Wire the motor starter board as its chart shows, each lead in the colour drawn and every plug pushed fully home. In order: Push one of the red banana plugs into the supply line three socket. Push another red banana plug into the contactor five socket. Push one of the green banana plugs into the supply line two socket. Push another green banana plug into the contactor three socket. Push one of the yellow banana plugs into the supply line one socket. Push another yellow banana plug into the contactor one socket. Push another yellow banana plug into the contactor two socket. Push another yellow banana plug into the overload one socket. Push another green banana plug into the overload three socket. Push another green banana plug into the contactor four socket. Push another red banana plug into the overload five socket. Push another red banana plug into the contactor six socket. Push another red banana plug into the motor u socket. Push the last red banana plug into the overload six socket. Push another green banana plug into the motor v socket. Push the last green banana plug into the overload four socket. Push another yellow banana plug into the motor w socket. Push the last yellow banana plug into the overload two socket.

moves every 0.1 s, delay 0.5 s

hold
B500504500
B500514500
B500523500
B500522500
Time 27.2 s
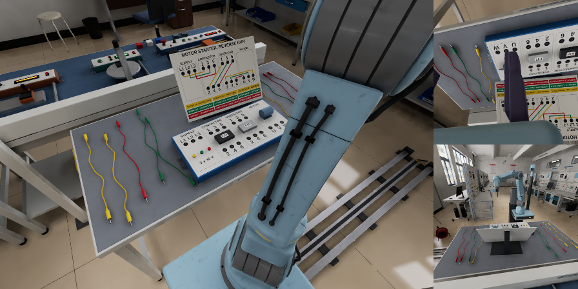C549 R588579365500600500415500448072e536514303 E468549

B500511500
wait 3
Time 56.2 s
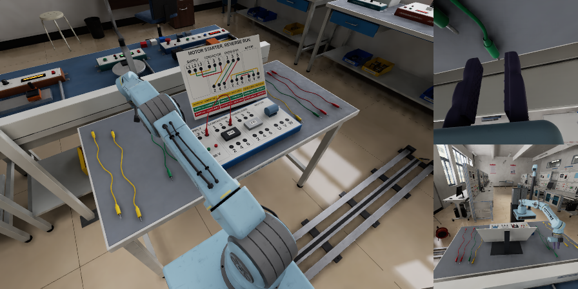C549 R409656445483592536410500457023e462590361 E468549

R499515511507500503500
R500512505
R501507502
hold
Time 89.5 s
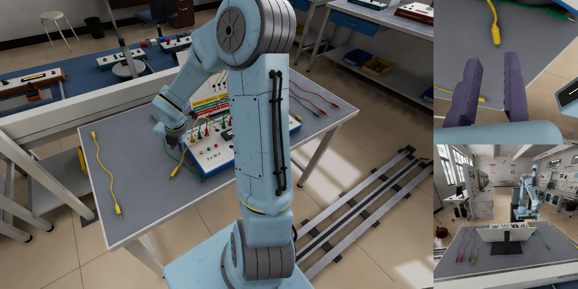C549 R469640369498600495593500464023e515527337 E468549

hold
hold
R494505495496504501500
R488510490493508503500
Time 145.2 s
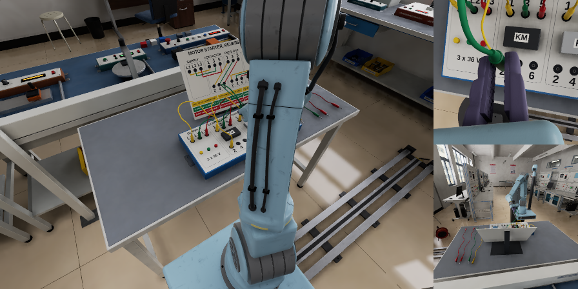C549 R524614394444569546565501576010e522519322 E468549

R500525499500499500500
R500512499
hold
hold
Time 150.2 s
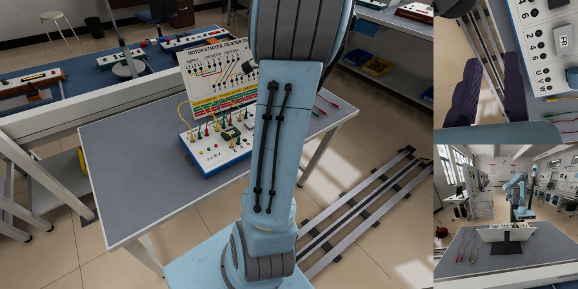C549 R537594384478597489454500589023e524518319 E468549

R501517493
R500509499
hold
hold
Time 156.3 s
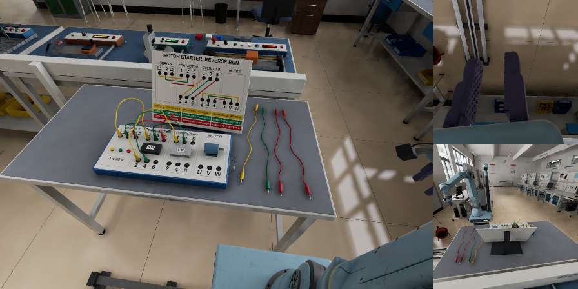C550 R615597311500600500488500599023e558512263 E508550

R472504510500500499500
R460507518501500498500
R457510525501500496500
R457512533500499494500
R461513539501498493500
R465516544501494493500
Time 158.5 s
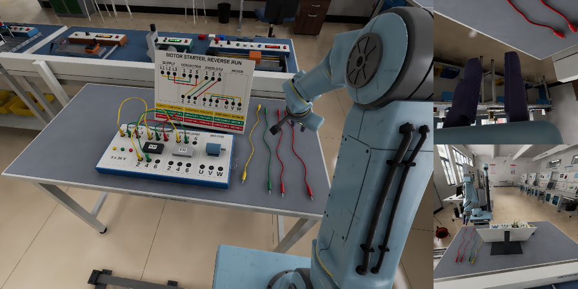C550 R570625386525592529424500565023e554525309 E508550

R504529548501486500500
R505529543500491500500
R505527536500495499500
R505522526501497499500
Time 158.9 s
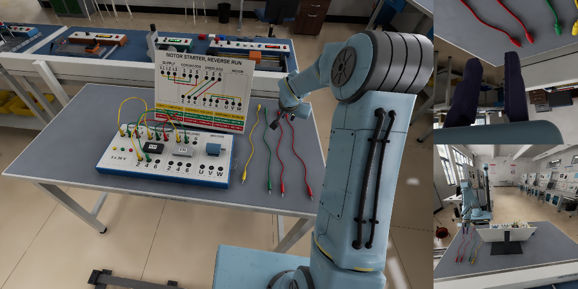C550 R568636409516592537408500539023e561538326 E508550

R505517517
R504509508
R502503503
hold
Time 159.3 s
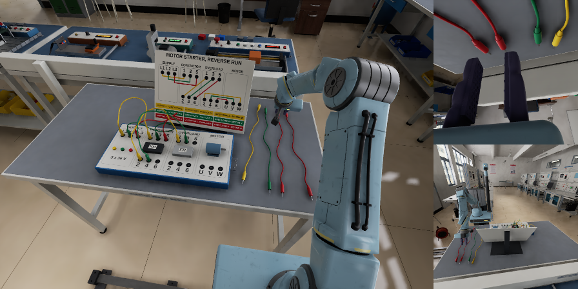C550 R569648429507592539402499520023e569557340 E508550

hold
R506504508507500499500
R511508517514500497500
R512514518517501497500
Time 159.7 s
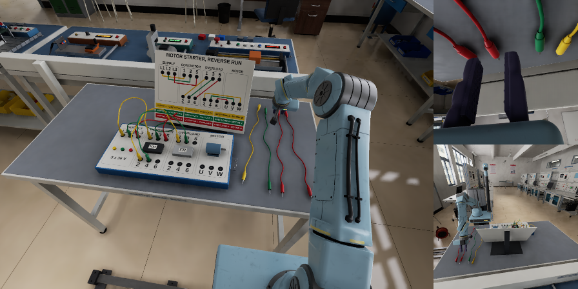C550 R570655437507591540401500517023e570567346 E508550

R508516515516501498500
R506515510510500498500
R503512505504500499500
R502507502
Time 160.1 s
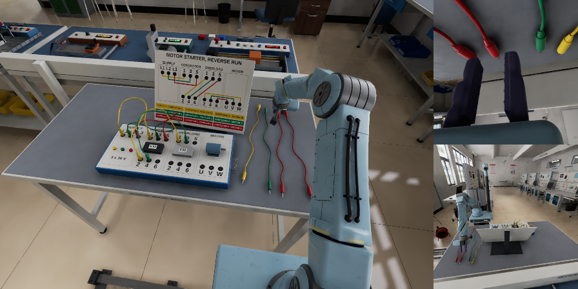C550 R571656439508590544401500517023e570567347 E508550

hold
hold
R500500499500500500476
hold
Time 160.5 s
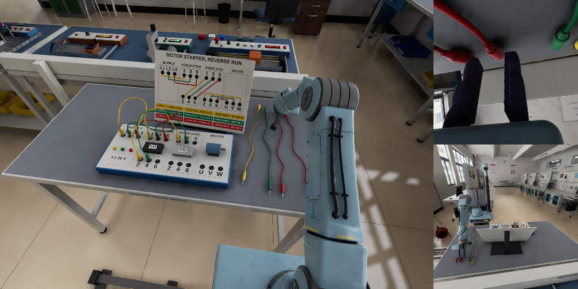C550 R574661444510579560402500517023e565571349 E508550

hold
hold
hold
hold
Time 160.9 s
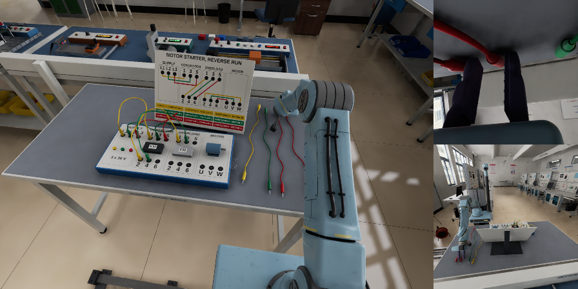C550 R575664445511578562402500518023e564573350 E508550

hold
hold
R498486494
R496472485499501500500
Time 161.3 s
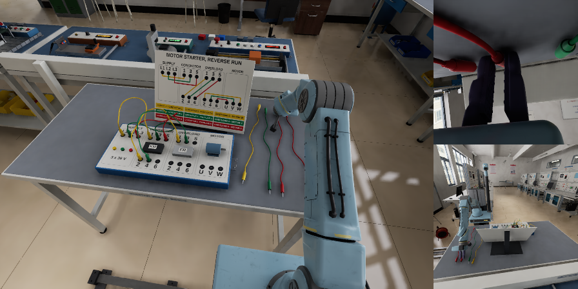C550 R575664445511578562402500518010e564573350 E508550

R491462472498504500500
R487464461495508501500
R484465454492514502500e477455471
R484468453489519503500e480461471
R483472454487522505500e482468473
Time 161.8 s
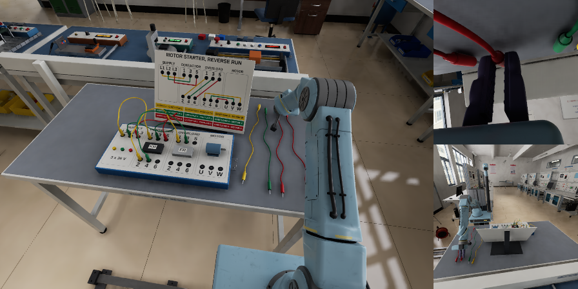C550 R574660443511578562402500518010e563571349 E508550

R484476457486524507500e486475477
R484479458486527509500e490480480
R482480459487527510500e494483482
R481481460488527511500
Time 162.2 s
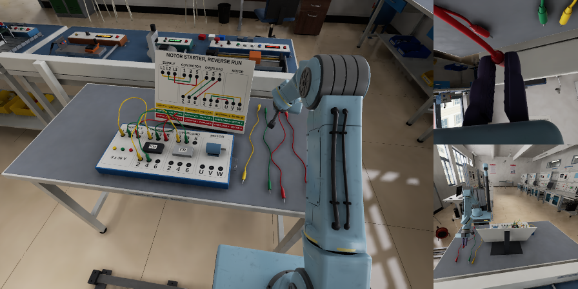C550 R569644426518583553406500533010e555552339 E508550

R480482461489527512500
R479483461490527513500
R477484461492527514500
R475485462493527515500
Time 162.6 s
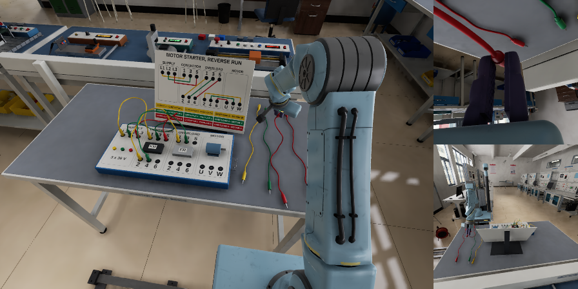C550 R562634408523593528424499565010e549539328 E508550

R473485463494528516500
R470486465496527516500
R467488467498527516500
R463490471500527516500
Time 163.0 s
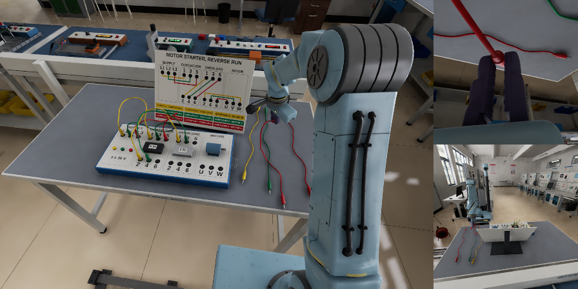C550 R553626391513599507456499590010e547532319 E508550

R460491475501527516500
R456492482503527516500
R454493490505527515500
R455495501506527514500
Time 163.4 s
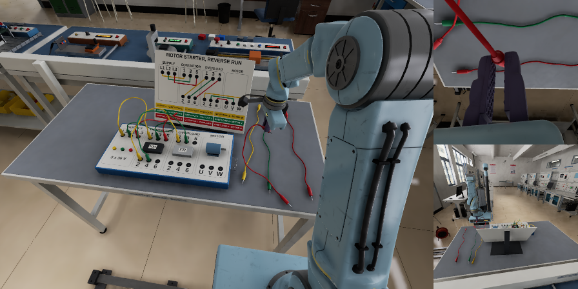C550 R541620376491600500495499600010e548525308 E508550

R455497510508527514500
R456499519510527513500
R460499526511527512500
R464501530511526511500
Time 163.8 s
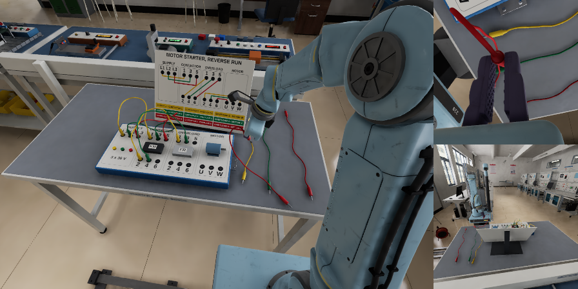C550 R523616366471595512536499593010e547519296 E508550

R468503531511525509500
R470507534511523507500e498515533
R469511540512523506500e491522542
R472525538512521505500e485530549
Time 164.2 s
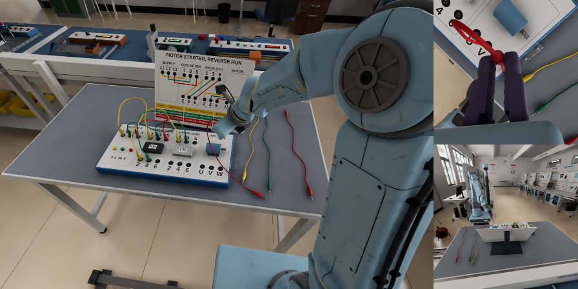C550 R505615372463585536569499572010e543518293 E508550

R477542528510517504500e484538553
R486549513507511502500e489539547
R491548499505506501500
R493536488
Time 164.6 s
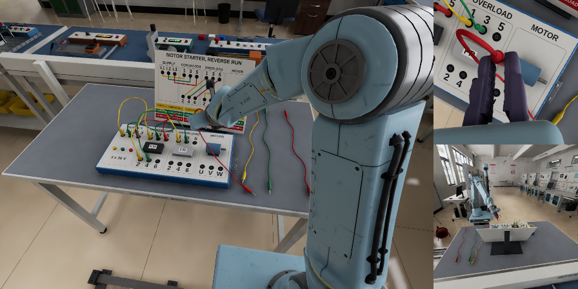C550 R493616384469575559589500546010e539522302 E508550

R492522484
R494509487
R497504494
hold
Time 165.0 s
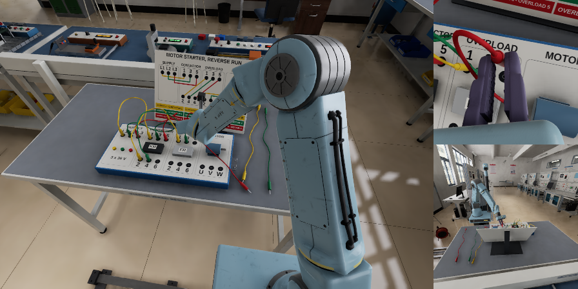C550 R483634395483564575598500522010e532537322 E508550

hold
hold
hold
hold
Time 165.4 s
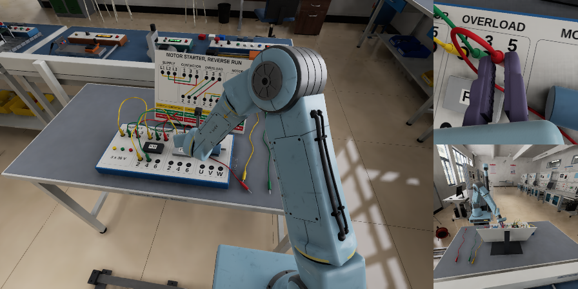C550 R480643389484562576598500521010e529543328 E508550

R500502502
R501505504500501501500
R501506503
R500506501
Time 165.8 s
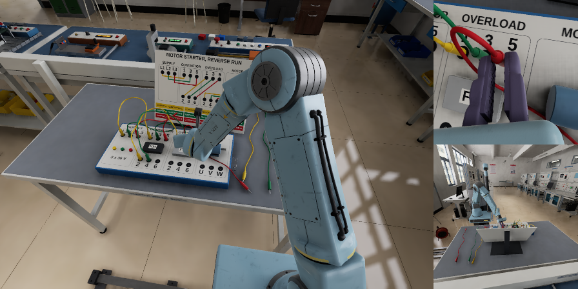C550 R480643390484563576598500521010e529543328 E508550

R500505500
R500506500
R500508499
R500510499
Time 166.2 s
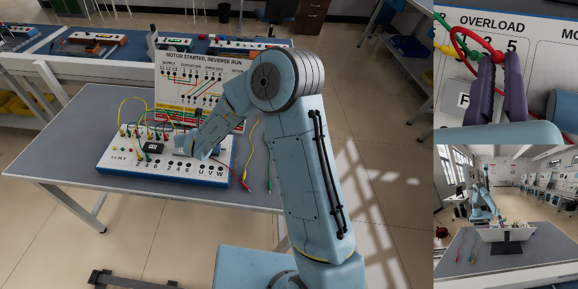C550 R481644391484562576598501520010e529544329 E508550

R500511500
R500513500
R500510500
R500510500
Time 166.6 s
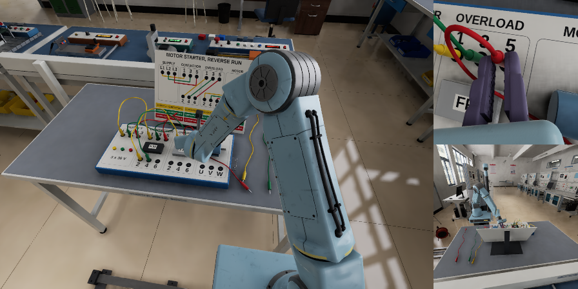C550 R480646391484562577598501520010e529546331 E508550

R500505500
R500501500
hold
R500503500
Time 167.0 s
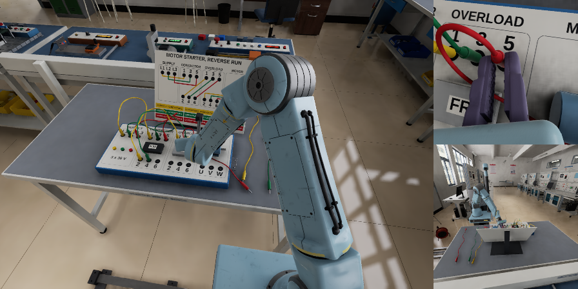C550 R480649391484561577598501520010e528549333 E508550

hold
hold
R500503500500500500510
R500503500500500500508
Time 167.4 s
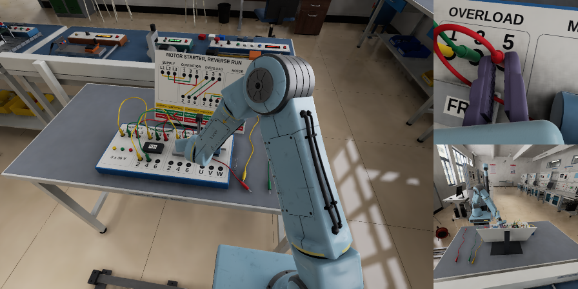C550 R480650391484562577598501520010e528549333 E508550

hold
hold
hold
hold
R500499499
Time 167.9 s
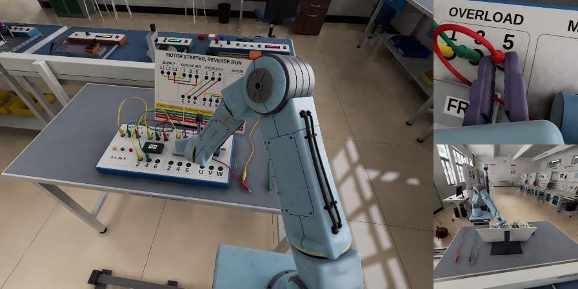C550 R480650391484561577598501520010e528549334 E508550

R501498498
R504493493
R506485486500500499500
R509474479500498499500
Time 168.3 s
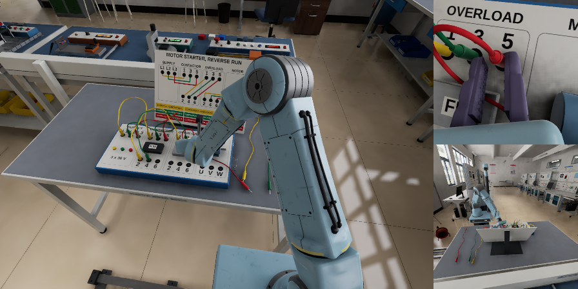C550 R481651391484562577598501520018e528550334 E508550

R513461474500496500500
R520455474500493500500
R525454475500489500500
R530461476496486499505
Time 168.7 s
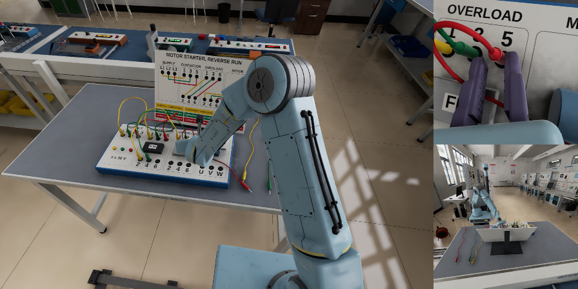C550 R481650389484562577598501520018e529548333 E508550

R536473476490486496500
R538486477485487493500
R535498479483489491500
R530506483483491490500
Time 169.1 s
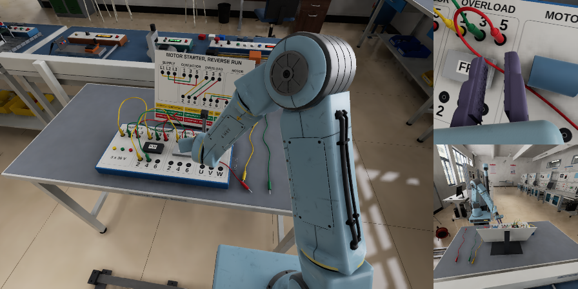C550 R486637380481562576597500524018e536534320 E508550

R526510486483492491500
R524513487484492491500
R523515488485493490500
R522519488484494489500
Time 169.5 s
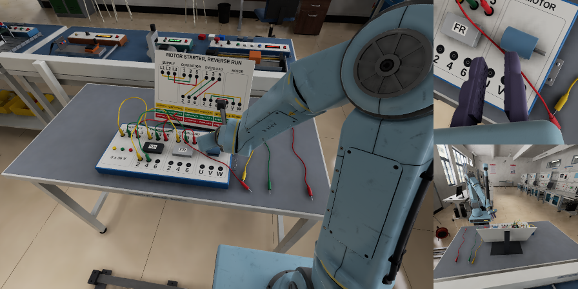C550 R501622369469572562590500545019e550520300 E508550

R525529487481494486500
R526539487479495484500
R521543489482498485500
R516540492487500489500
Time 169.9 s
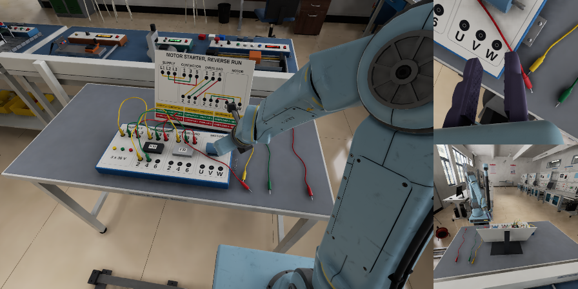C550 R513626362473588539583500556023e548518294 E508550

R510533494493500494500
R506525497497500497500
R503512498
hold
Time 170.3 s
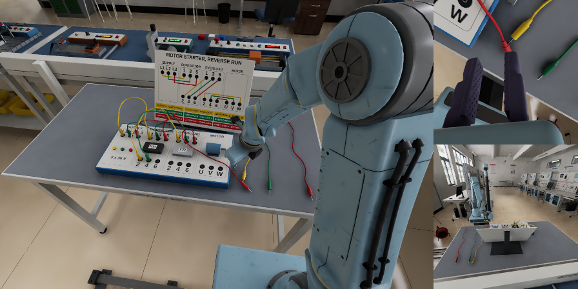C550 R523638356489599512578501563023e540522301 E508550

hold
hold
R500508495499496500500
R499515489499492499500
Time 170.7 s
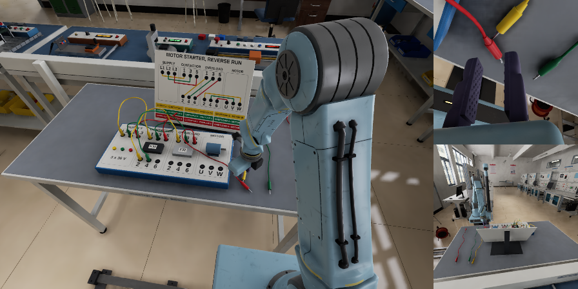C550 R528651353499600500578501563023e534530313 E508550

R499520489499492499500
R499520492499493499500
R500516496
R500511498
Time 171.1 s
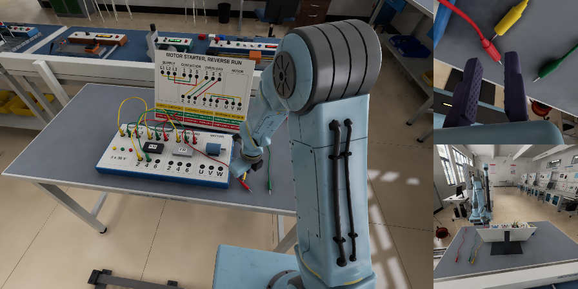C550 R528653353500600500578500563023e533530314 E508550

R500505499
hold
hold
R500500500500499500476
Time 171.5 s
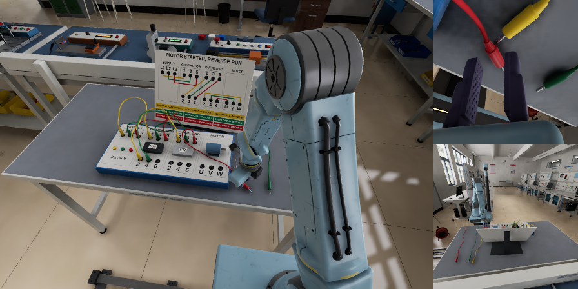C550 R528660349501600498570500571023e532534318 E508550

hold
R500500500500500500500
hold
hold
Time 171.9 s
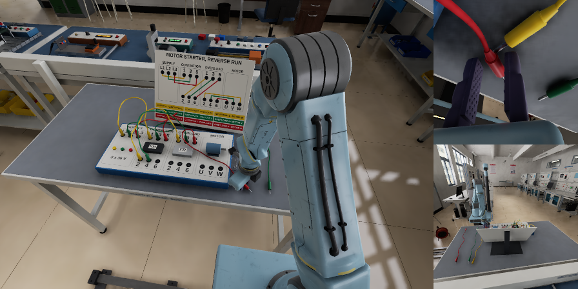C550 R528663348502600498570500572023e531536321 E508550

hold
hold
hold
R498486501
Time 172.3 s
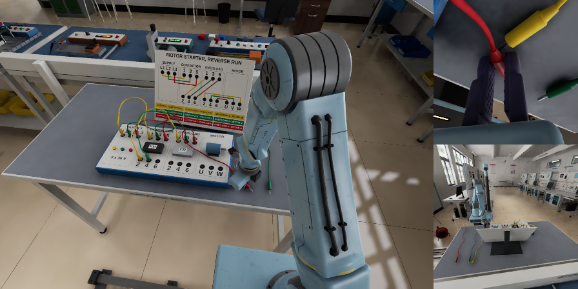C550 R528663348502600498569500572010e531536321 E508550

R495470501
R489457502503501503500
R482452505505502505500
R476450507508502508500
R471452507512503512500
R466456509514504514500
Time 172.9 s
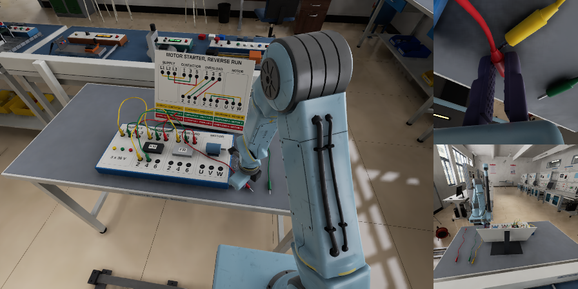C550 R528661348502600498569500572010e531534319 E508550

R462460510516504515500
R456466511517504515500
R455471511516504514500
R455478512515503513500
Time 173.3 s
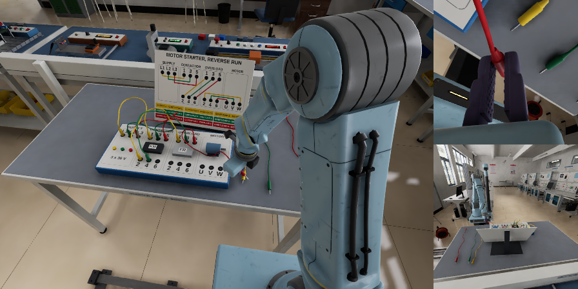C550 R520641350494600506571500571010e535523302 E508550

R457484511515503512500
R458488511514503512500
R458491511514503511500
R457492512514504511500
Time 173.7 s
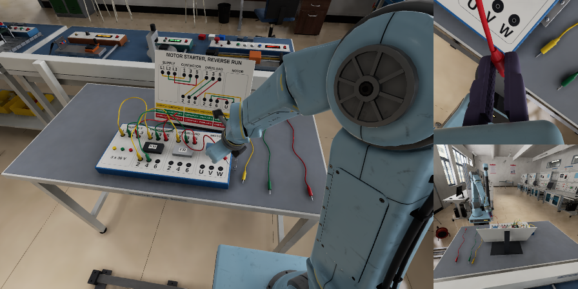C550 R504624355475592529575500566010e539517288 E508550

R450494512516504512500
R447497513518504513500
R447505514518504513500
R449513513517504512500
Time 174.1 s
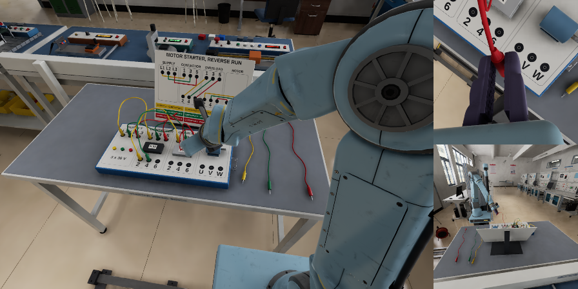C550 R485616359461578549578500562010e541517290 E508550

R461529510515503510500
R474545506513502508500
R486551503509501505500e474556549
R494549501505501503500e492558549
